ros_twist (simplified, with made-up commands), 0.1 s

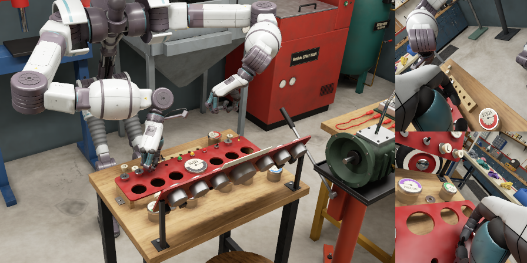R 712 -99 873, 4 -6 -100, 67 -74 7, 4, tips 25 40 134, 27 72 136, 9 55 79. L 631 240 982, 1 -1 -100, 16 99 -1, 16, tips 24 -33 134, 26 -83 135, 9 -54 93. Base. Camera 1916 -585 1806, -75 42 -51, 47 88 3

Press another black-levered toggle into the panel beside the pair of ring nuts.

right_twist: {linear: {x: 0.000, y: 0.000, z: 0.000}, angular: {x: -0.02, y: 0.02, z: -0.01}}
right_gripper: {position: 0.000}
right_thumb: {thumb_x: 0.000, thumb_y: 0.000, thumb_z: 0.000}
right_index: {index_x: 0.000, index_y: 0.000, index_z: 0.000}
right_middle: {middle_x: 0.000, middle_y: 0.000, middle_z: 0.000}
left_twist: {linear: {x: 0.000, y: 0.000, z: 0.000}, angular: {x: 0.00, y: 0.00, z: 0.00}}
left_gripper: {position: 0.016}
left_thumb: {thumb_x: 0.000, thumb_y: 0.000, thumb_z: 0.000}
left_index: {index_x: 0.000, index_y: 0.000, index_z: 0.000}
left_middle: {middle_x: 0.000, middle_y: 0.000, middle_z: 0.000}
cmd_vel: {linear: {x: 0.000, y: 0.000}, angular: {z: 0.00}}
